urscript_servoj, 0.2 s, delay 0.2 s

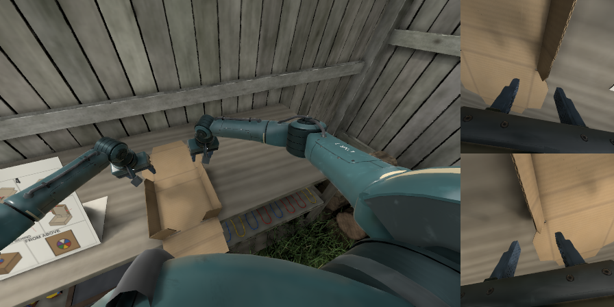R joints 71 23 -85 66 64 -63 48, 623 -120 905, 34 9 -94, -2 100 9, 60. L joints 64 22 -74 68 56 -68 46, 619 114 904, 34 -10 -93, 1 99 -11, 60. Torso joints 475. Base. Camera 106 -33 1408, 67 -29 -69, -39 -92 0
servoj([1.2347, 0.3966, -1.4879, 1.1580, 1.1132, -1.0966, 0.8303]) # right
rq_move(115) # right
servoj([1.1175, 0.3819, -1.2830, 1.1816, 0.9743, -1.1826, 0.7965]) # left
rq_move(115) # left
set_torso([0.475])
set_base([0.000, 0.000, 0.0000])

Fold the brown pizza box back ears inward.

servoj([1.2308, 0.3694, -1.4820, 1.0920, 1.1176, -1.0831, 0.8079]) # right
servoj([1.1199, 0.3572, -1.2754, 1.1153, 0.9782, -1.1628, 0.7758]) # left
